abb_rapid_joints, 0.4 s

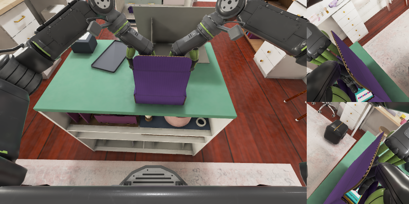R joints 93 40 -84 89 121 -75 -44, 462 -99 896, -9 0 -100, -5 100 0, 34, tips 15 18 124, 24 67 125, 6 67 125, -10 41 62, -21 39 57. L joints 82 27 -65 82 109 -86 -42, 468 41 897, -9 1 -100, 16 99 -1, 32, tips 15 -20 124, 23 -67 125, 6 -67 125, -10 -40 63, -22 -39 57. Torso joints 266. Base. Head 0 55. Camera 95 0 1229, 57 0 -82, 0 -100 0
T_ROB_R: MoveAbsJ [93.2,40.3,-83.6,89.4,121.3,-74.5,-43.5], vmax, fine, tool0;
T_ROB_R: g_MoveTo 33.8;
T_ROB_R: Set_thumb [14.9,18.2,124.1];
T_ROB_R: Set_index [24.2,67.3,125.0];
T_ROB_R: Set_middle [6.0,66.9,125.3];
T_ROB_R: Set_ring [-9.9,41.2,62.2];
T_ROB_R: Set_little [-21.2,38.7,57.1];
T_ROB_L: MoveAbsJ [81.7,26.9,-65.1,82.2,109.3,-85.9,-41.6], vmax, fine, tool0;
T_ROB_L: g_MoveTo 32.5;
T_ROB_L: Set_thumb [14.8,-19.6,124.0];
T_ROB_L: Set_index [23.3,-67.2,125.0];
T_ROB_L: Set_middle [6.1,-67.0,124.9];
T_ROB_L: Set_ring [-10.0,-39.5,63.3];
T_ROB_L: Set_little [-21.7,-39.0,56.9];
Set_torso [265.9];
Set_base [0.0,0.0,0.0];
Set_head [0.0,55.0];

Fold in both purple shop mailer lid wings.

T_ROB_R: MoveAbsJ [93.3,40.3,-82.9,87.9,122.0,-76.2,-44.1], vmax, fine, tool0;
T_ROB_R: g_MoveTo 27.0;
T_ROB_R: Set_thumb [15.4,25.8,123.9];
T_ROB_R: Set_index [24.2,67.4,124.9];
T_ROB_R: Set_middle [6.0,66.6,124.7];
T_ROB_R: Set_ring [-9.9,41.7,64.6];
T_ROB_R: Set_little [-21.1,38.8,58.7];
T_ROB_L: MoveAbsJ [82.0,26.7,-64.7,80.6,110.0,-87.4,-42.1], vmax, fine, tool0;
T_ROB_L: g_MoveTo 25.1;
T_ROB_L: Set_thumb [15.9,-27.7,123.4];
T_ROB_L: Set_index [23.6,-66.7,125.0];
T_ROB_L: Set_middle [6.1,-67.3,125.0];
T_ROB_L: Set_ring [-10.1,-40.1,65.0];
T_ROB_L: Set_little [-21.3,-38.9,59.5];
Set_base [0.0,-0.1,0.0];
Set_head [0.2,55.0];
